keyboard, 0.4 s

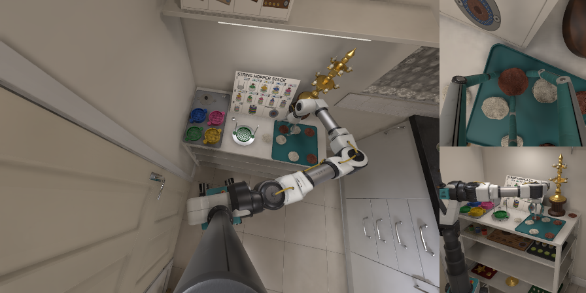R 477 999 489, 0 100 0, 95 0 -32, 69, tips 0 -40 199, 36 21 200, -36 21 199. Base. Camera 1015, -1 94 33, 100 1 0

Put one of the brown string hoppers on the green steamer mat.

> a13 r51 s2 e1 x15
